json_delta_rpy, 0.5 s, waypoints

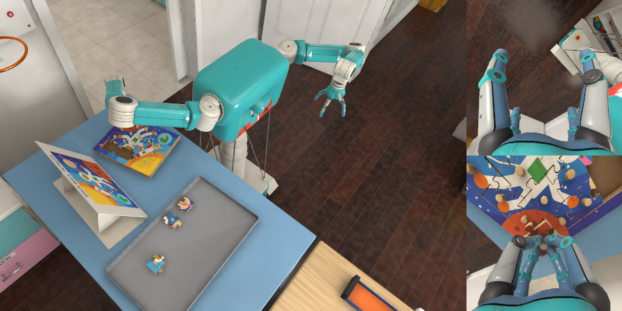R -346 -404 85, -1 0 -100, -95 -31 1, 7, tips 0 -10 123, 9 0 123, 0 10 123, -11 0 123. L 368 205 211, 0 0 -100, 0 -100 0, 126, tips 0 73 123, 73 0 123, 0 -73 123, -73 0 123. Base. Camera 677 -901 1277, -35 46 -82, 76 65 5

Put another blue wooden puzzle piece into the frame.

{"right": {"position": {"x": -12.7, "y": 10.2, "z": -10.0}, "rotation": {"roll": 0.6, "pitch": 0.2, "yaw": 1.3}, "grip": 0.00, "thumb": {"thumb_x": 0.0, "thumb_y": 6.9, "thumb_z": -3.5}, "index": {"index_x": -10.1, "index_y": -1.0, "index_z": -5.2}, "middle": {"middle_x": -2.0, "middle_y": -12.0, "middle_z": -6.0}, "ring": {"ring_x": 13.8, "ring_y": -1.0, "ring_z": -7.8}}, "left": {"position": {"x": 0.0, "y": -0.2, "z": 0.1}, "rotation": {"roll": 0.0, "pitch": -0.1, "yaw": 0.0}}}
